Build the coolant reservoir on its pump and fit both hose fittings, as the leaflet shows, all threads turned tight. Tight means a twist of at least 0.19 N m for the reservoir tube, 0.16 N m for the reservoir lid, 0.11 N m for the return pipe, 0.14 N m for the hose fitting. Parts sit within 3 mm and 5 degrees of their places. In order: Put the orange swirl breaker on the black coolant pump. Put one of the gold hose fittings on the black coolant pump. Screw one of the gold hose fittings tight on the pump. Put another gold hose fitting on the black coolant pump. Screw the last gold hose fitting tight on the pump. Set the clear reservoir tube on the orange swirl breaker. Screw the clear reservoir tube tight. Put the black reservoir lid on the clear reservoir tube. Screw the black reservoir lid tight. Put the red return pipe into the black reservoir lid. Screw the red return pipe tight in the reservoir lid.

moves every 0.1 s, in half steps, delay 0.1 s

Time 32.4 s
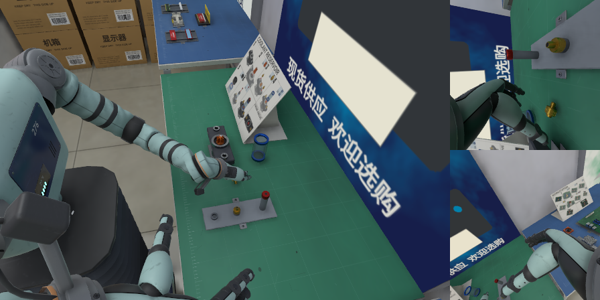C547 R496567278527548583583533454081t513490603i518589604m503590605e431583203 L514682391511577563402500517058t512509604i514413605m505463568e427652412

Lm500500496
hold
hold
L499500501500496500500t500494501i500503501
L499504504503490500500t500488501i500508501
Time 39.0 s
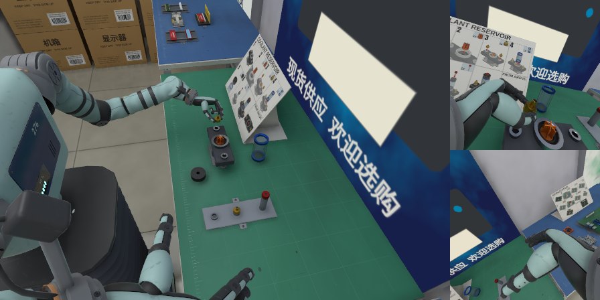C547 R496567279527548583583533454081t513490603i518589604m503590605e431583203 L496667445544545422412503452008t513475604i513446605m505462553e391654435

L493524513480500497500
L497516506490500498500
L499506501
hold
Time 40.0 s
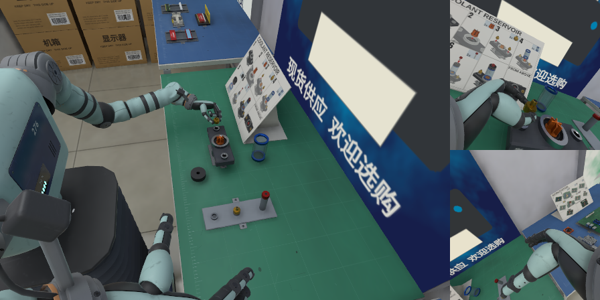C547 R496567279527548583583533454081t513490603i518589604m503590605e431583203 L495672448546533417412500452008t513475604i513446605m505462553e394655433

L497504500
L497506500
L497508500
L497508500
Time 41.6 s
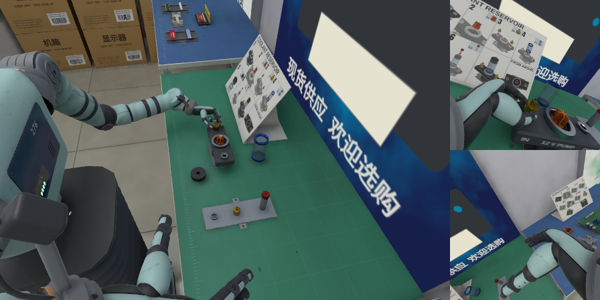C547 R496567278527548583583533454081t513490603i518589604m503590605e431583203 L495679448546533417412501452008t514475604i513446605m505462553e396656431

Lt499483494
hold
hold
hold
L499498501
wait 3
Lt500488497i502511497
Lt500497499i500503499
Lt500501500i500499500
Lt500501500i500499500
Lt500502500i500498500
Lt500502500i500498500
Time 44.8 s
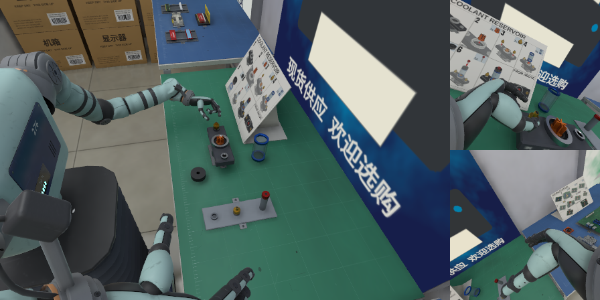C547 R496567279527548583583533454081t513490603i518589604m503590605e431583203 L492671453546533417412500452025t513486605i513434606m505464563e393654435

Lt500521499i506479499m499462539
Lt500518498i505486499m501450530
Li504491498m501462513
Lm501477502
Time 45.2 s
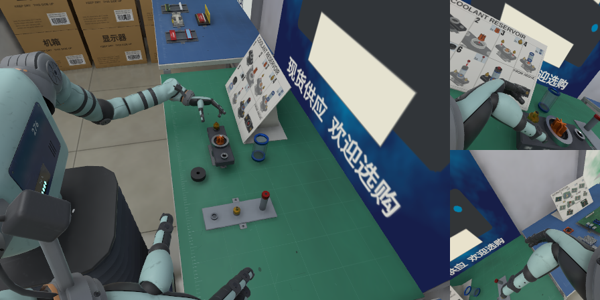C547 R496567279527548583583533454081t513490603i518589604m503590605e431583203 L492671453546533417412500452075t513507604i518413605m505425606e393654435

Lm500491499
hold
Lt500497501i500501500m500500499
L500494497510500504500t500489501i500507501m500507500
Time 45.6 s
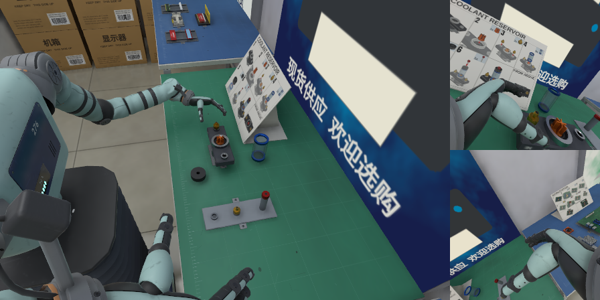C547 R496567279527548583583533454081t513490603i518589604m503590605e431583203 L492671453546533417412500452081t513510603i520411604m505411605e393654435

L500490494524500510500t500484501i500512501m500512500
L502488493531498515500i500513500m500512500
L502488493532498513500t500490500i500511500m500512500
L502488493532500513500t500490500i500511500m500512500
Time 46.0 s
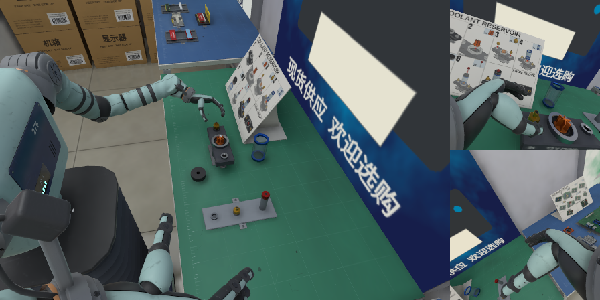C547 R496567279527548583583533454081t513490603i518589604m503590605e431583203 L493670452543551425413501451059t513495605i520424605m505423605e390652438

L503488492532500516500t500494500i500505500m500511500
L503488492532500516500t500495500i500505500m500505500
L503488492531500515500t500500499i500501500m501500500
L502488490532502513500t500494499i500504499m500501499e506490511
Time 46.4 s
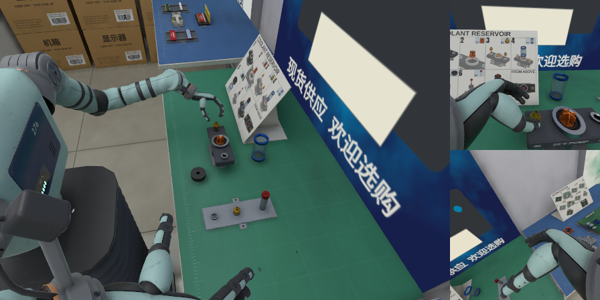C547 R496567279527548583583533454081t513490603i518589604m503590605e431583203 L493669451536572441413503452042t513488605i520432605m505434605e388649442

L502488490534502515500t500499500i500503500m500502500
L503490489532500516500t500496500m500503500
L504490490532500516500t500501500i500500501m500500501
L504488490532500516500i500501500m500501500
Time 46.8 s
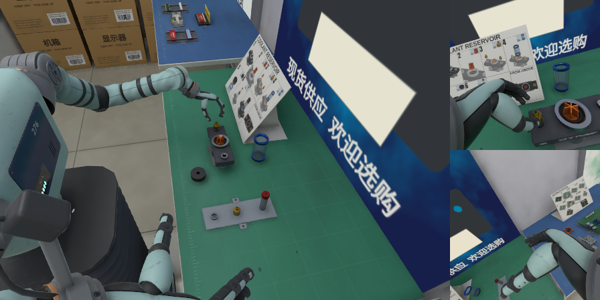C547 R496567279527548583583533454081t513490603i518589604m503590605e431583203 L494668449526588461412505453037t513485604i520435605m505435605e390646445

L504488490531502517500t500501500
L504490490529502519500
L504490490528502520500
L503490492529502522500
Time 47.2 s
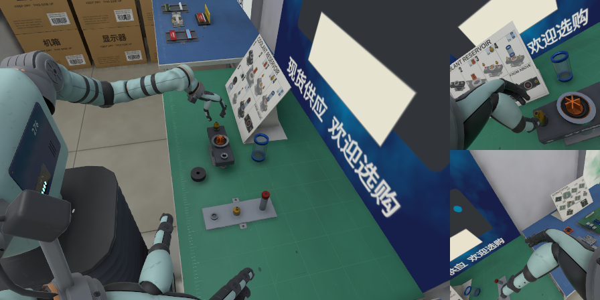C547 R496567279527548583583533454081t513490603i518589604m503590605e431583203 L495667448513598483411504455037t513486604i520436605m505436605e396644447

L502492493529502522500
L500494494520502514500
L500494497508500506500
hold
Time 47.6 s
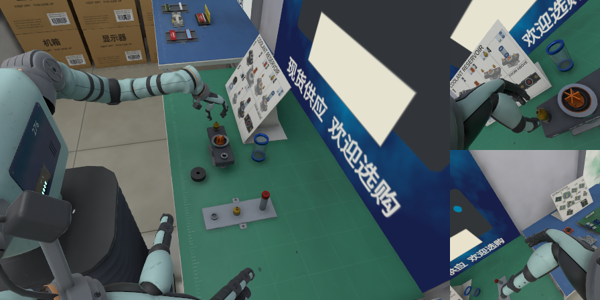C547 R496567279527548583583533454081t513490603i518589604m503590605e431583203 L495666447500600500410500456037t513486604i520436605m505436605e403641448

L499496499
hold
hold
L499516501
L499536501
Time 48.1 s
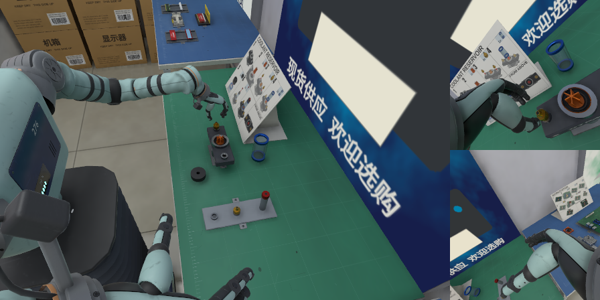C547 R496567279527548583583533454081t513490603i518589604m503590605e431583203 L496666447500600500410500456037t513486604i520436605m505436605e404641448

L499540501
L497534500
L497526500
L499516501
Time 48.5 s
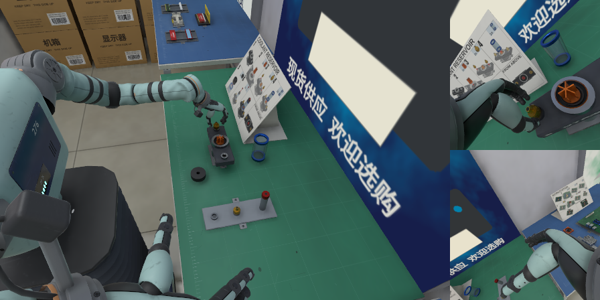C547 R496567279527548583583533454081t513490603i518589604m503590605e431583203 L496674447500600500410500456037t513486604i520436605m505436605e402643446

L499508499
L499504499
hold
hold
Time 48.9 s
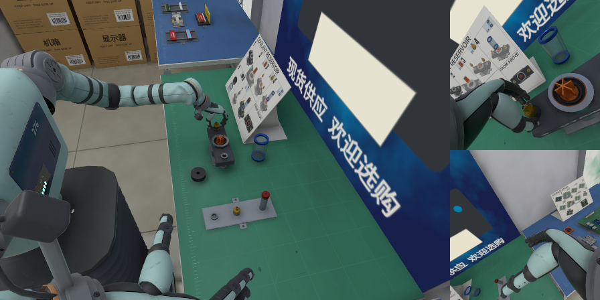C547 R496567279527548583583533454081t513490603i518589604m503590605e431583203 L496677447500600500410500456037t513486604i520436605m505436605e402644445

hold
Lt500495500i500505500m500505500
Lt500489500i500511500m500511500
Lt500491500i500509500m500509500
Lt500496499i500502499m500502499
Lt501491498i500503499m500502499
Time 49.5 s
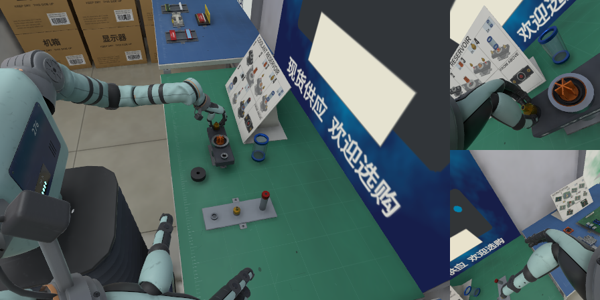C547 R496567279527548583583533454081t513490603i518589604m503590605e431583203 L496677447500600500410500456022t513478604i520444605m505444605e402644445

L499498501t501485496i499505498m500505498
hold
Lt501485496i499505499m500505498
Li500505499m500505499
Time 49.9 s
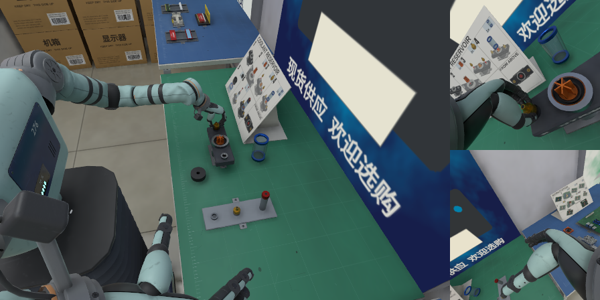C547 R496567278527548583583533454081t513490603i518589604m503590605e431583203 L495677447500600500410500456017t513476604i519447604m505447604e402644445

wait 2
Lt501485495
hold
L499498501500514500500
L499498501500540500500
L499498501499564499500
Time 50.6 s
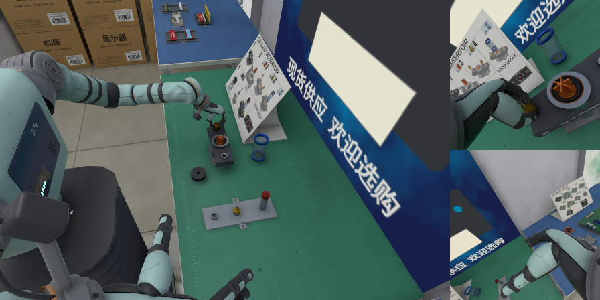C547 R496567278527548583583533454081t513490603i518589604m503590605e431583203 L495677447500600500408500460016t513476604i520447604m505447605e401644446

L499498501499580499500e492464532
L499498501500588500500
L499498501500590500500e524472516
L499498501499590501500
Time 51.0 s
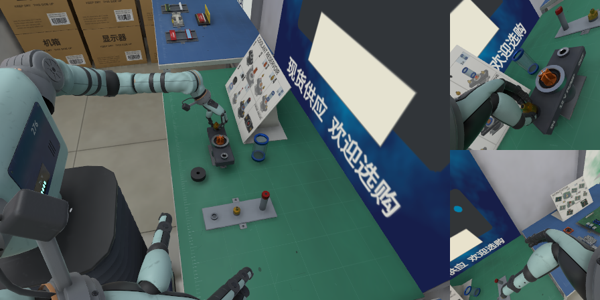C547 R496567279527548583583533454081t513490603i518589604m503590605e431583203 L495677447500600501401500515016t513475604i520447605m505447605e400636452

L499498501497590500500
L499498501499590499500
L499496501500592500500
L499496501500592500500
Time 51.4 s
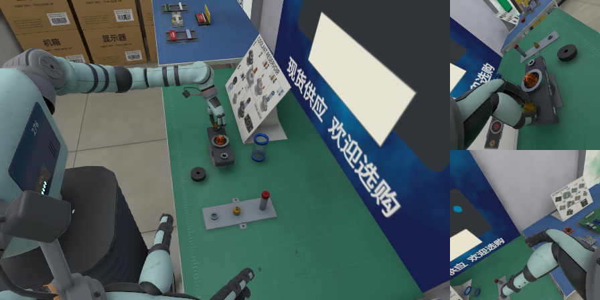C547 R496567279527548583583533454081t513490603i518589604m503590605e431583203 L495677447500600500439500580016t514475604i520447605m505447605e411631452

L499498501500590500500t500487496i498506498m500506497
L499496501501582501500t500494498i499503499m500503498
L499496501501568501500t500501500i500501500m500501500
Li501500500m500499500
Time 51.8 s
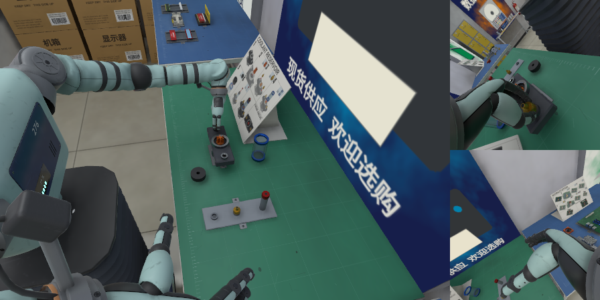C547 R496567279527548583583533454081t513490603i518589604m503590605e431583203 L496677447500600500499500600016t514475604i520446605m506446604e429625447

L497496500501488501500t499502500i500499500m500499500
L496498501501444501500t499502500i500498500m500498500
L496498501500412500500t499503500i500497500m500497500
L496496501500398497500t500503500i500496500m500496500
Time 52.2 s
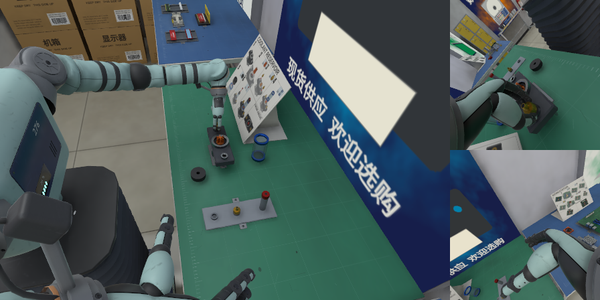C547 R496567279527548583583533454081t513490603i518589604m503590605e431583203 L496677447499600501479499598021t514477604i520444605m506444605e428625447

L497496500500394497500i500498500m500496500e399536526
L497498497499392499500t500502500i500498500
L499498499499392499500t499502500
L499498499500394497500e445520501
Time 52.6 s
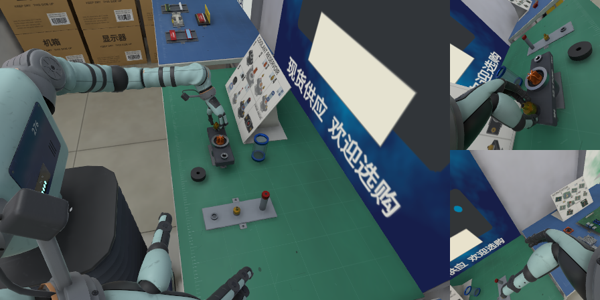C547 R496567279527548583583533454081t513490603i518589604m503590605e431583203 L495677447499600501420498561027t514480604i520441605m506440605e407632454

L497498497500394497500
L500498497500392497500t500501500i499499500
L501498499500392497500t500501501e512552455
L500496500501392499500
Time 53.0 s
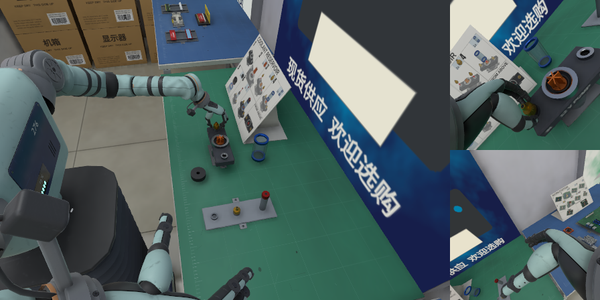C547 R496567279527548583583533454081t513490603i518589604m503590605e431582203 L495677447499600499403499474029t513481604i520440605m506440605e400637452

L499496501503392500500
L500496500504402499500t500495500i500504500m500504500
L500496500504418499500
L499498499503446500500t500495500m500504500
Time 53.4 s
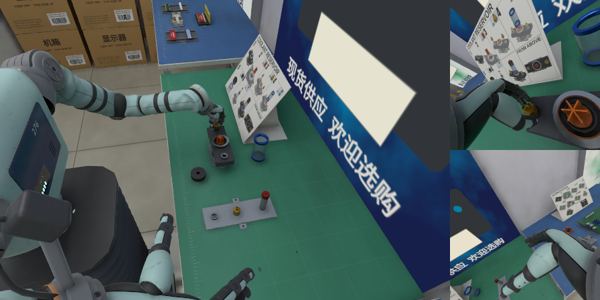C547 R496567279527548583583533454081t513490603i518589604m503590605e431582203 L496677447501600499447500415026t513480605i520441605m506441605e408649437

L497498500503476503500t500495500i500504500m500504500
Lt500501500i500504500m500504500
L497498500i500504500m500504500
L497498500500500500500t500496499i501500500m500501500
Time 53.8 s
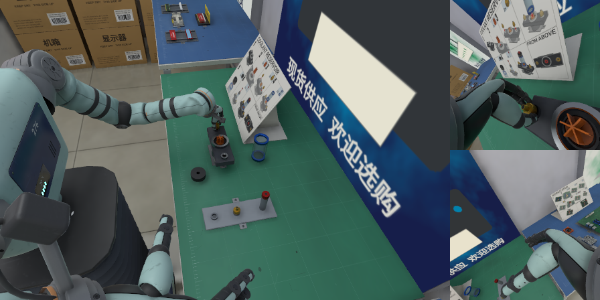C547 R496567278527548583583533454081t513490603i518589604m503590605e431583203 L495677447500600500463500407020t513478605i520446605m506446605e414652429

Lt501489497i500502499m500503498
L497498500500514500500t501483495i499505498m499505497
L499498501500540500500t502483495i499506498m499506497
L499498501500568500500m499507498
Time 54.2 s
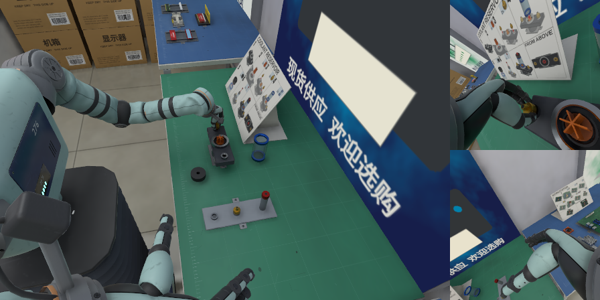C547 R496567278527548583583533454081t513490603i518589604m503590605e431583203 L495677446500600500455500411016t513475604i520447605m505446604e413651430

L497498503500592500500t501485496
L497498503497604500500
L497498503497608500500
L499500501497608500500t499486495
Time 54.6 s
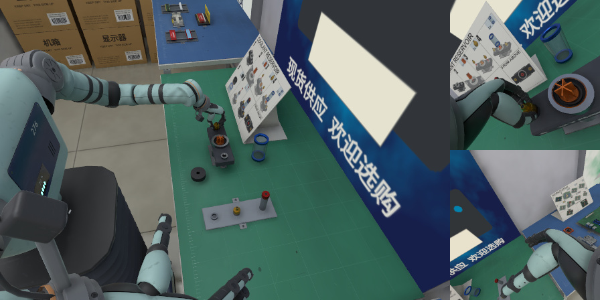C547 R496567279527548583583533454081t513490603i518589604m503590605e431583203 L495677447499600501408499460015t514474604i520447605m504447605e402643446

L499498501497608500500
L499498504497606500500
L500498503499606499500
L500498503499608499500e564490488
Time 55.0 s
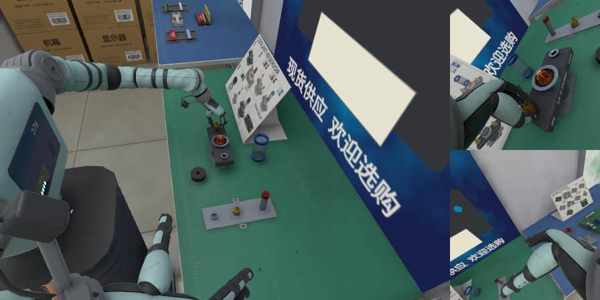C547 R496567279527548583583533454081t513490603i518589604m503590605e431583203 L495677447499600501408499539015t514474604i520447605m504446605e402631456

L500498503497608500500
L500496503497608500500
L500496503500608500500
L500496500500596500500t499493498i499503499m500504498
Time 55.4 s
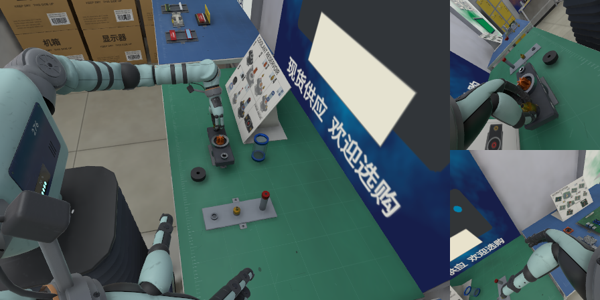C547 R496567279527548583583533454081t513490603i518589604m503590605e431583203 L495677447500600500466500594015t514474604i520446605m504446605e418628452

L500496500500574500500t500501500i500501500m500501500
Lt500501500i500499500m500499500
L497496500501488501500t499502500i500499500m500498500
L497498500501444501500t499502500i500498500m500498500
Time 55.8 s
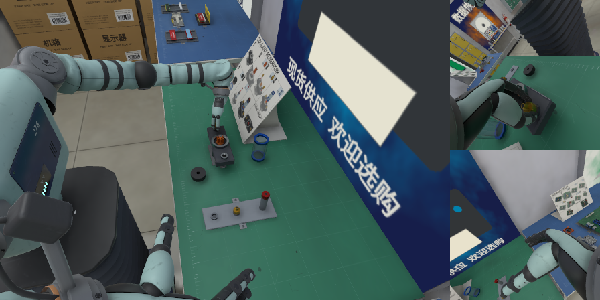C547 R496567278527548583583533454081t513490603i518589604m503590605e431583203 L496677447500600500506500600018t515476604i520445605m504445605e434622445

L496498501500414500500t500503500i500497500m500497500
L496498501499400499500t500504500i500496500m500496500
L497498500500396497500
L499498499500394497500t499503500
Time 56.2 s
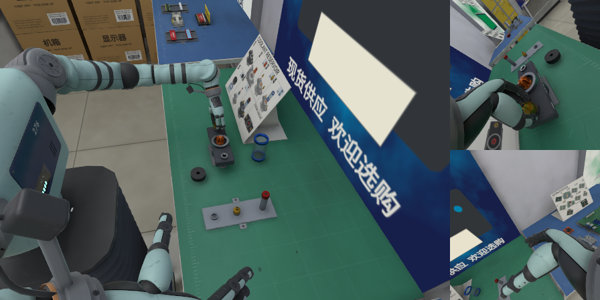C547 R496567279527548583583533454081t513490603i518589604m503590605e431583203 L495677447499600501444499583025t514479604i520441605m504442605e417628452

L499496499499394499500m501498500e426512516
L497496497499394499500
L500498497500394497500
L500498497500396497500i500499500e488536479
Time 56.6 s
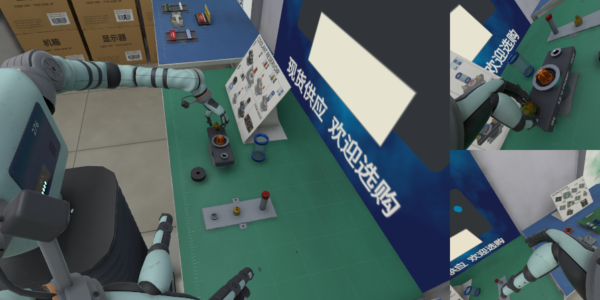C547 R496567279527548583583533454081t513490603i518589604m503590605e431583203 L495677447498600500401498517029t513481604i520440605m505439605e401630456

L499496499500394497500
L500496500503394497500t500501500
L501496501504394499500
L501496501503402500500t500496500i500504500m500504500
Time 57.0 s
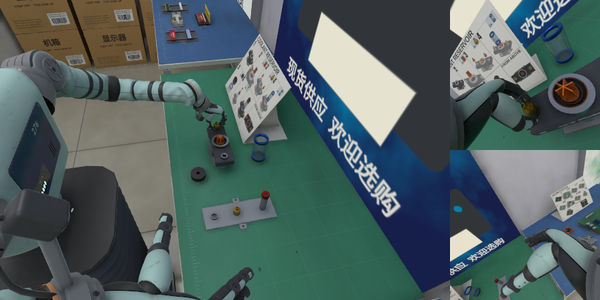C547 R496567279527548583583533454081t513490603i518589604m503590605e431583203 L495677447500600499419499441030t513481604i520439605m505439605e402639450

L500496500503420500500t500496500
L499496499503446500500i500504500m500504500
L497498497501474501500t500497500i500504500m500504500
L497498500i500504500m500504500
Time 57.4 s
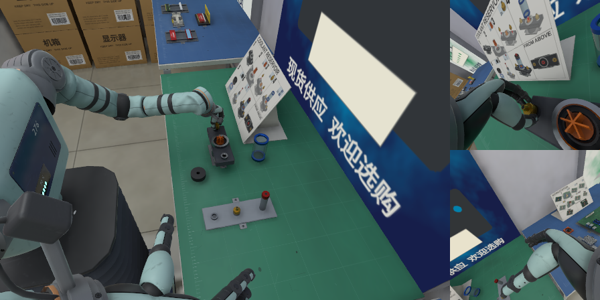C547 R496567278527548583583533454081t513490603i518589604m503590605e431583203 L495677447501600499458500409023t513478604i520443605m505443605e412648436

Lt500497500i500504500m500504500
Lt499501500i500501500m500501500
Lt500495499i499501499m500502499
L499498501500504500500t501489497i499504499m500504498
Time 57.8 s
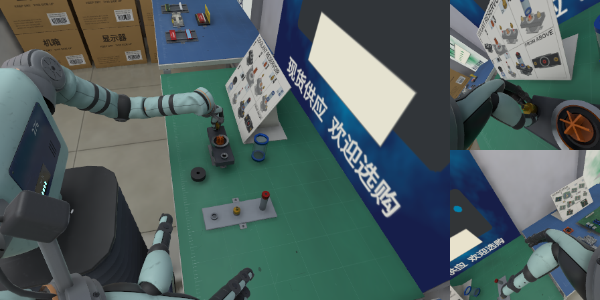C547 R496567279527548583583533454081t513490603i518589604m503590605e431583203 L495677447500600500459500409019t513478604i520446605m505446605e413649435

L497498500500528500500t501484495i499506498m500506497
L497498500500554500500t501486496
L497498503500580500500t501486496i499507498m500507497
L497498503500598500500
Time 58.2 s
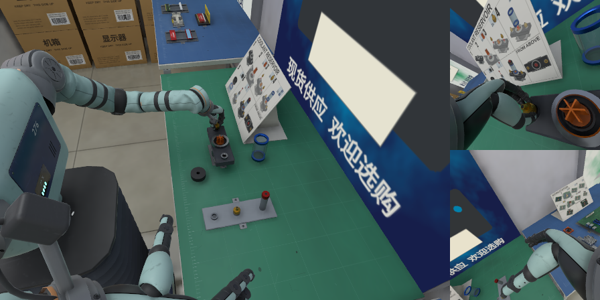C547 R496567278527548583583533454081t513490603i518589604m503590605e431583203 L495677447500600500435500424016t513475604i520447605m505446604e409646440

L496498501497606500500t500486496
L496498501497608500500m499507498
L499498501499608499500
L497498503499606499500
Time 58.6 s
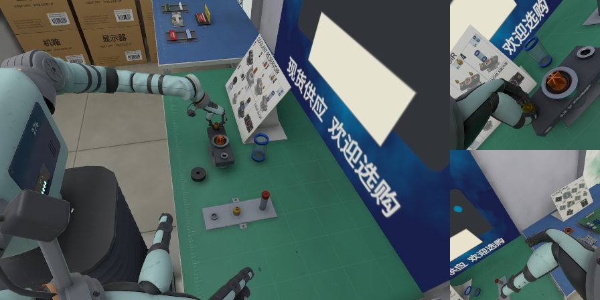C547 R496567279527548583583533454081t513490603i518589604m503590605e431583203 L495677447499600501401499483015t514475604i520447605m505446604e400634454

L499498504497606500500
L499498504497606500500
L500498503499608499500
L500498503499608499500
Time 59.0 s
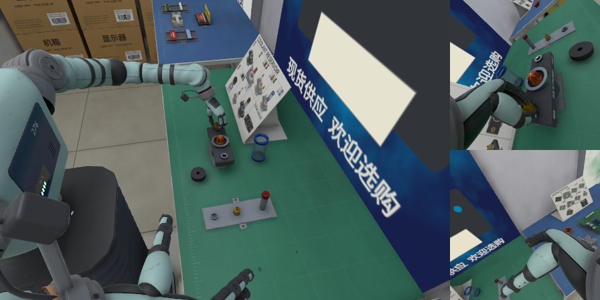C547 R496567278527548583583533454081t513490603i518589604m503590605e431583203 L495677447499600500420499559015t514474604i520447605m505447605e406627457

L500496503500608500500
L500496503500604500500t499490497i499506498m500505498
L499496501500586500500t500497499i500502499m500502499
L499496501501558501500t500501500i500500499m500500499
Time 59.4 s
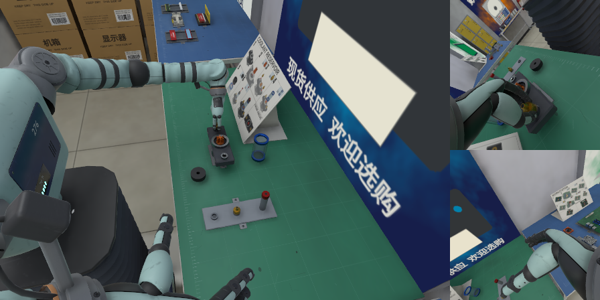C547 R496567278527548583583533454081t513490603i518589604m503590605e431583203 L495677447500600499495501600015t515474604i520446605m504446605e427623449

L499496501501510501500t500502500i500499500m500499500
L497496500501464501500t499502500i500499500m500498500
L496498501500430500500t499503500i500498500m500498500
L496498501499408499500t500504500i500496500m500496500
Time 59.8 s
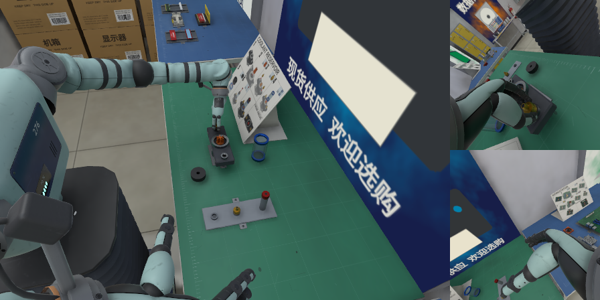C547 R496567278527548583583533454081t513490603i518589604m503590605e431583203 L496677447499600500498500600019t515476604i520444605m504445605e431622447

L497498500499396499500
L499498499500394500500t500502500
L499498499500396497500t499502500m500498500e418510524
L497498497500396497500i500499500m501499500
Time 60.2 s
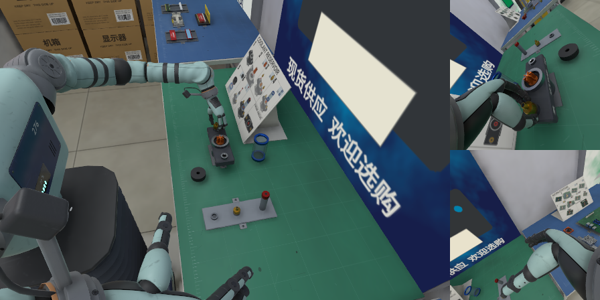C547 R496567279527548583583533454081t513490603i518589604m503590605e431583203 L495678447498600501424498565027t514480604i520441605m504441605e410626456

L497496497500396497500m501499500e452506508
L499498496500396497500
L500498497500396497500t499501500
L500498500500396497500
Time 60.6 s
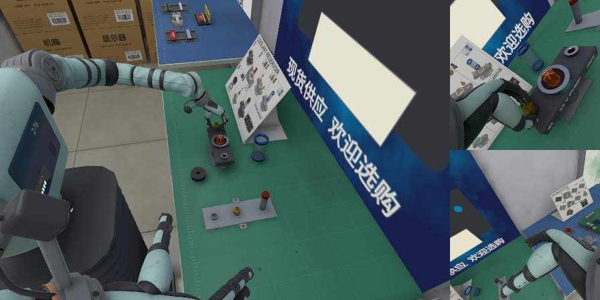C547 R496567279527548583583533454081t513490603i518589604m503590605e431582203 L495678447499600500400499492029t514481604i520440605m505440605e400628458

L501496501503396497500
L501494501504398499500t500499500i500502500m500502500
L501494499503410500500t500496500i500504500m500504500
L499496499503430500500m500504500
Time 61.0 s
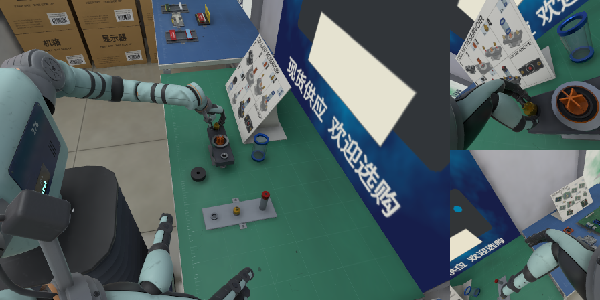C547 R496567279527548583583533454081t513490603i518589604m503590605e431582203 L495677447500600499434499425028t513481604i520441605m505441605e405639449

L499498499503460500500i500504500m500504500
Lt500497500i500504500m500504500
Li500504500m500504500
Lt500497500
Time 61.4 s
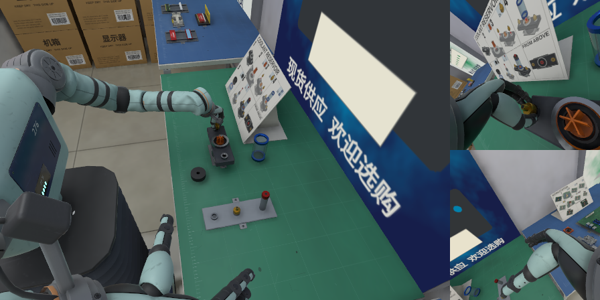C547 R496567278527548583583533454081t513490603i518589604m503590605e431583203 L495677447500600500454500411020t513477604i521446605m505445605e411644441

L499498501500504500500t500499500i499500500m500501500
L499498501500528500500t500494499i499502499m500502499
L497498500500554500500t500490497i499504499m500504498
L496498501500578500500t501489497i499505499m500505498
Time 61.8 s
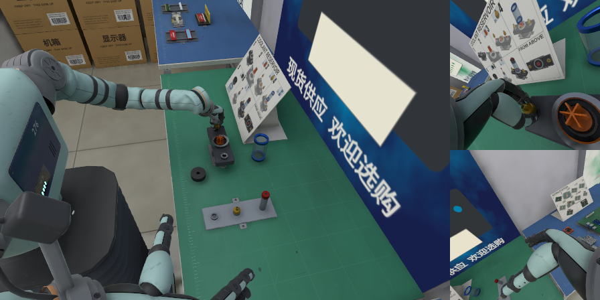C547 R496567278527548583583533454081t513490603i518589604m503590605e431583203 L496677447500600500442500419018t513477604i520447605m505446605e410643443

L496498501499598501500t500488497m500506498
L496498501497606500500t500487496i499506498m499507497
L496498501497606500500
L497498503497604500500
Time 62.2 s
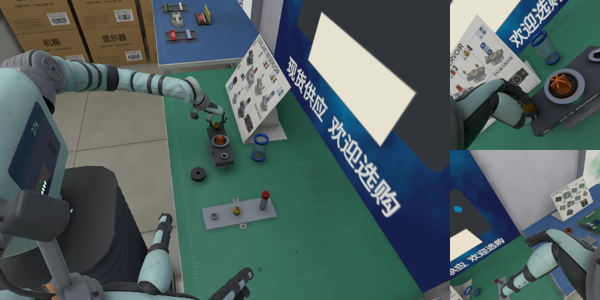C547 R496567279527548583583533454081t513490603i518589604m503590605e431583203 L495678447499600500402499478016t514475604i520447605m505446605e401632455

L497498503499604499500
L499496504499606499500e535492496
L499496504497606500500
L500496503497606500500
